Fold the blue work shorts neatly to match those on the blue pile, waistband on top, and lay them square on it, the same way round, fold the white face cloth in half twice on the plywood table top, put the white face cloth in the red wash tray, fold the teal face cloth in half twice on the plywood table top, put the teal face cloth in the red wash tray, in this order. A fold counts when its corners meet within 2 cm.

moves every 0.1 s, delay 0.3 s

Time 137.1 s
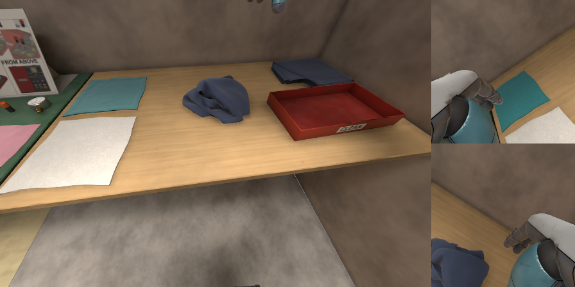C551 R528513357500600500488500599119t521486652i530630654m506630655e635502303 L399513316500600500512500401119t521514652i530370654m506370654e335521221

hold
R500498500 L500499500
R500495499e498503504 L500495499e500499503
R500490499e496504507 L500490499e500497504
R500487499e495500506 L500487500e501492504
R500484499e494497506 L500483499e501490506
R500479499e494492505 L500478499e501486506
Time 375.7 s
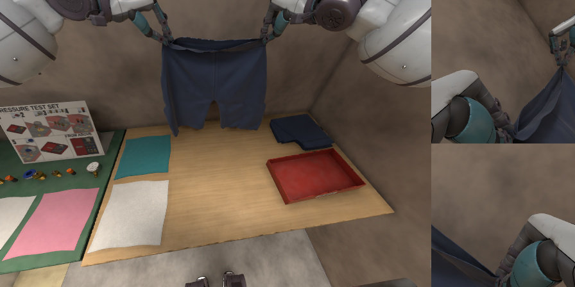C551 R548544411478581554470442576000t519547653i525564655m509555578e656550296 L461544406542581542442559444000t520453654i531436655m506439654e354549285

hold
hold
hold
hold
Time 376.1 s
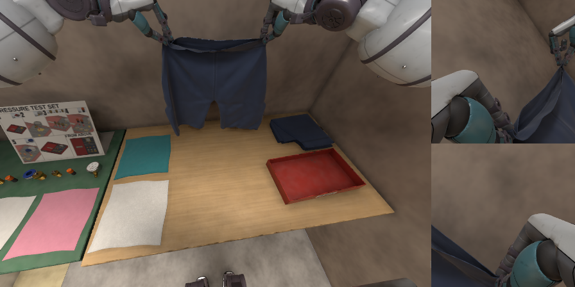C551 R548544411478581554470442576000t519547653i525564655m509555578e656550296 L461544406542581542442559444000t520453654i531436655m506439654e354549285

hold
hold
hold
hold
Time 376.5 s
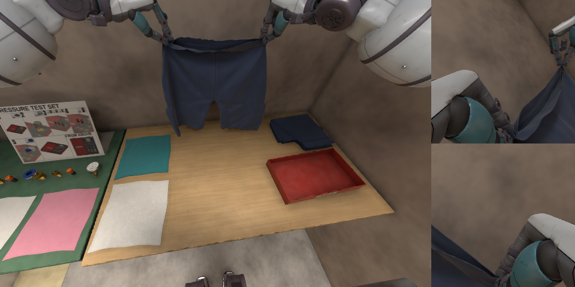C551 R548544411478581554470442576000t519547653i525564655m509555578e656550296 L461544406542581542442559444000t520453654i531436655m506439654e354549285

hold
hold
hold
hold
hold
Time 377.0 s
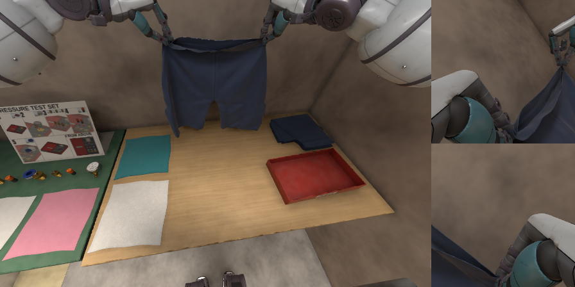C551 R548544411478581554470442576000t519547653i525564655m509555578e656550296 L461544406542581542442559444000t520453654i531436655m506439654e354549285

hold
hold
hold
hold
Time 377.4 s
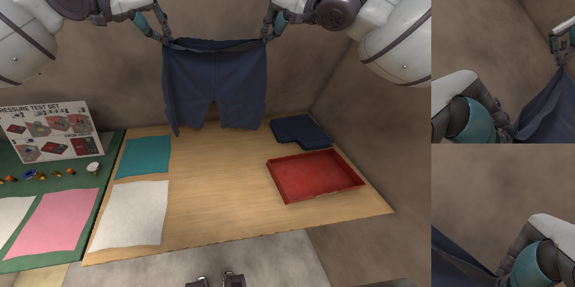C551 R548544411478581554470442576000t519547653i525564655m509555578e656550296 L461544406542581542442559444000t520453654i531436655m506439654e354549285

hold
hold
hold
hold
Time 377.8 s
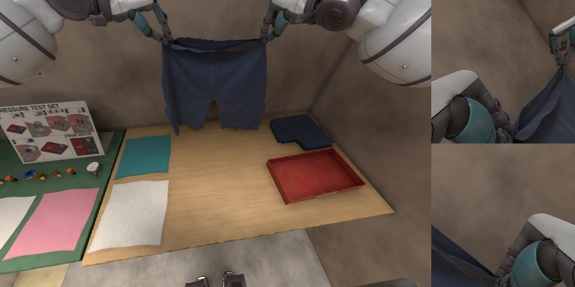C551 R548544411478581554470442576000t519547653i525564655m509555578e656550296 L461544406542581542442559444000t520453654i531436655m506439654e354549285

hold
hold
hold
hold
hold
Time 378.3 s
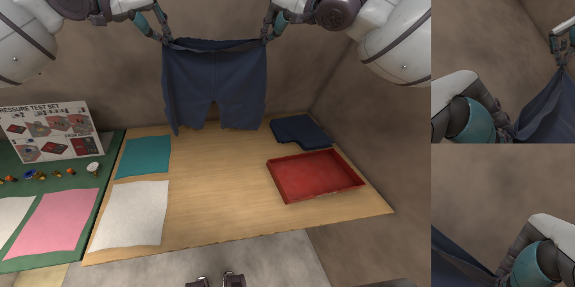C551 R548544411478581554470442576000t519547653i525564655m509555578e656550296 L461544406542581542442559444000t520453654i531436655m506439654e354549285

hold
hold
hold
hold
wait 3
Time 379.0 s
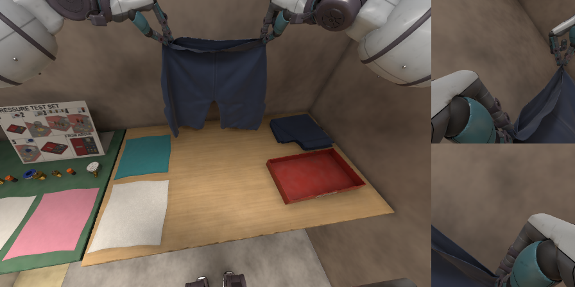C551 R548544411478581554470442576000t519547653i525564655m509555578e656550296 L461544406542581542442559444000t520453654i531436655m506439654e354549285

hold
hold
hold
R500501503 L499501503500499500500
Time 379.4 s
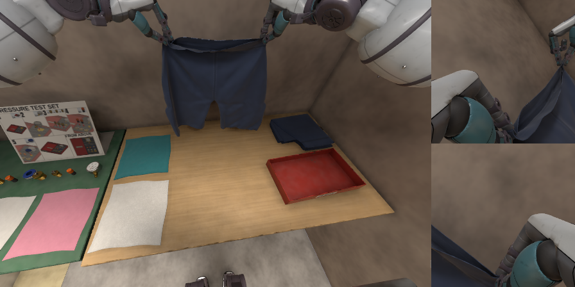C551 R548544411478581554470442576000t519547653i525564655m509555578e656550296 L461544406542581542442559444000t520453654i531436655m506439654e354549285

R500503506501500500500e499499501 L499503507
R500506511 L499505511500498500500
R501506514502500500500 L498506514501498499500
R501508516502501501500 L498509517501498499500
R500508517502501501500 L498510519501497499500
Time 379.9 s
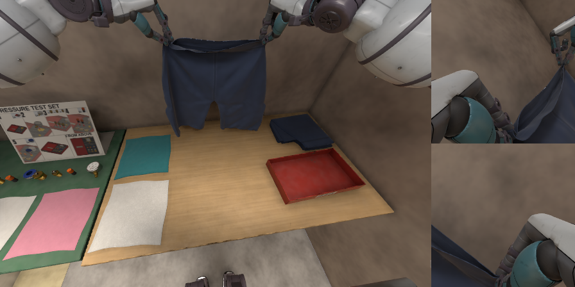C551 R548545413478581555470441575000t519547653i525564655m509555578e655550297 L461545408542581542443559443000t520453654i531436655m506439654e355549286

R500508518502500500500 L498508519502497499500
R501508519502500500500 L497508519502497499500
R500508518503500501500 L498509518502497499500
R500508518 L498508519502497499500
